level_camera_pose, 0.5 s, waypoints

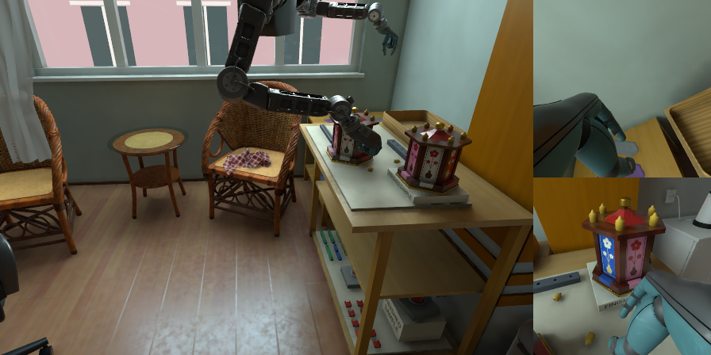R 371 472 1104, 20 86 47, 83 11 -55, 17, tips 15 24 124, 15 69 125, 6 43 74, -10 40 66. L 660 228 1888, 0 100 0, -97 0 -26, 14, tips 15 -26 124, 15 -68 126, 6 -44 74, -10 -40 66. Base. Camera 1375, 0 47 88, 100 0 0
R593618526520586547583511445017t500500500i500500500m500500500r500500500 L665557722500600500403500474014t500500500i500500500m500500500r500500500 B500500500

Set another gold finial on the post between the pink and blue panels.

R597635534525586544576511436019t500498501i500502501r500500501 Lt500501500
